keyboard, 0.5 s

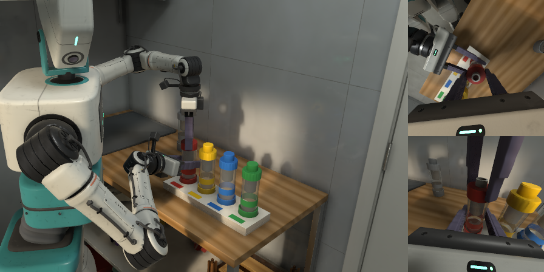R -24 601 1213, 60 31 74, 78 0 -63, 50. L -31 525 1205, 1 100 0, 1 0 100, 56. Camera 1547, 1 38 92, 100 -4 0

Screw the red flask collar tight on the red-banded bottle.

R> e1 x12 L> d1 q4 x12
